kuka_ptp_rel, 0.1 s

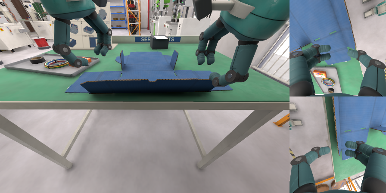R joints 72 58 -55 134 62 -97 85, 405 -147 94, 32 0 -95, 95 0 32, 34, tips 0 -26 129, 12 25 131, -12 25 131. L joints 85 58 -64 115 80 -88 50, 453 133 106, 14 -4 -99, -90 41 -14, 39, tips 0 32 132, 12 -24 130, -12 -24 130. Torso joints 459. Base. Head 0 40. Camera 192 0 195, 77 0 -64, 0 -100 0

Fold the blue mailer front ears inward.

R: PTP_REL {A1 -0.56, A2 0.99, A3 0.36, A4 0.31, A5 0.52, A6 0.48, A7 -0.54}
R: GRIP(34.1)
L: PTP_REL {A1 -1.11, A2 1.16, A3 0.16, A4 3.31, A5 -1.89, A6 0.29, A7 5.53}
L: GRIP(34.4)
